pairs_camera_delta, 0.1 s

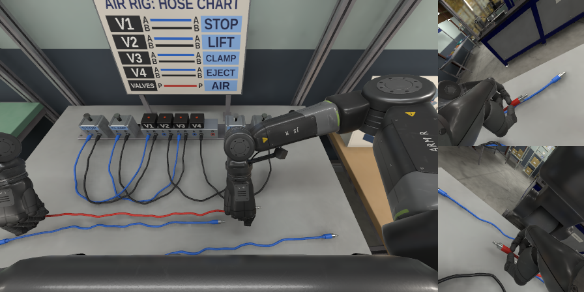R 70 189 482, 2 57 82, 6 82 -57, 0, tips 18 38 106, 19 54 107, 7 45 63, -10 42 56, -22 42 51. L -509 202 472, -3 57 82, -22 -80 56, 0, tips 18 -42 106, 18 -58 108, 6 -45 62, -11 -43 56, -22 -42 50. Base. Head 0 54. Camera 1426, 0 -58 -82

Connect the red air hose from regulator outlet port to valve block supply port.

R: position x=+46 y=-24 z=-6 rotation rx=+1.6 ry=-0.4 rz=-4.9 thumb thumb_x=+3 thumb_y=+21 thumb_z=-16 index index_x=+5 index_y=-20 index_z=-15 middle middle_x=+0 middle_y=+0 middle_z=+0 ring ring_x=-1 ring_y=+0 ring_z=+0 little little_x=+0 little_y=+0 little_z=+0 | L: position x=+50 y=-27 z=-6 rotation rx=+1.0 ry=+1.9 rz=+7.9 thumb thumb_x=+1 thumb_y=-11 thumb_z=-7 index index_x=+2 index_y=+11 index_z=-6 middle middle_x=+0 middle_y=+0 middle_z=+0 ring ring_x=+0 ring_y=+0 ring_z=+0 little little_x=+0 little_y=+0 little_z=+0 | base forward=+0 left=+0 turn_left=+0.0 | head pan=-0.1 tilt=-0.1
